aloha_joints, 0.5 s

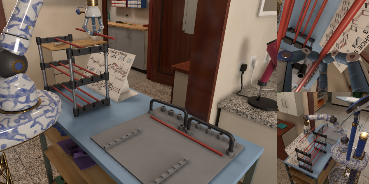R joints -15 25 9 71 -4 84 24, 528 186 1187, 2 0 -100, 100 0 2, 5, tips 0 -17 132, 5 4 132, -5 4 132. Torso joints 580. Base. Camera -96 -881 1366, 61 68 -40, 75 -66 2
[-0.269, 0.430, 0.166, 1.236, -0.073, 1.461, 0.422, 0.03, 0.000, -0.017, 0.132, 0.005, 0.004, 0.132, -0.005, 0.004, 0.132, 0.580, 0.000, 0.000, 0.000]

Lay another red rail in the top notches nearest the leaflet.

[-0.410, 0.427, 0.201, 1.322, -0.082, 1.381, 0.602, 0.02, 0.000, -0.002, 0.123, -0.011, -0.006, 0.115, 0.011, -0.007, 0.115, 0.580, 0.000, 0.000, 0.000]
